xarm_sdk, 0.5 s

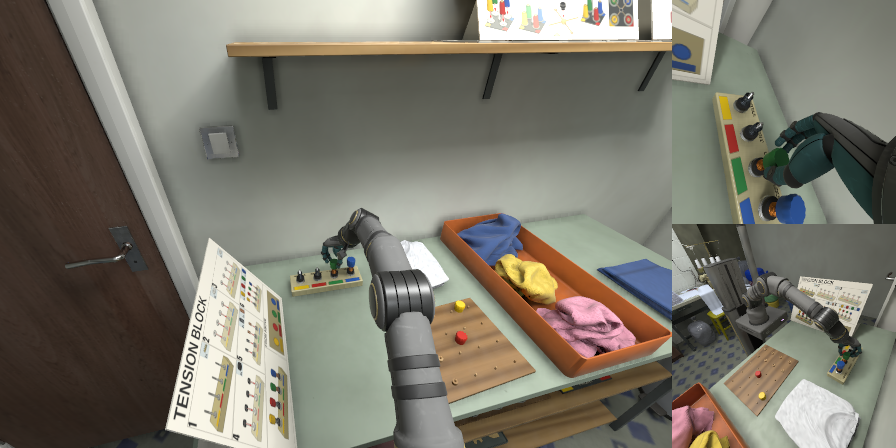R 669 -35 891, -1 -2 -100, 86 51 -2, 29, tips 13 18 105, 20 60 105, 5 60 105. Base. Camera 25 135 1481, 80 -22 -56, -27 -96 0
arm.set_servo_cartesian([668.9, -35.4, 891.3, -179.0, 0.7, 120.6])
arm.set_gripper_position(308)
arm.move_thumb(12.7, 18.3, 104.7)
arm.move_index(20.4, 60.1, 105.4)
arm.move_middle(5.1, 60.2, 105.5)
base.move(0.0, 0.0, 0.0)

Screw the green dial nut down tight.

arm.set_servo_cartesian([668.5, -38.5, 892.7, -179.9, 0.1, 134.9])
arm.set_gripper_position(307)
arm.move_thumb(12.8, 18.8, 104.7)
arm.move_index(20.3, 59.3, 105.4)
arm.move_middle(5.1, 59.4, 105.4)
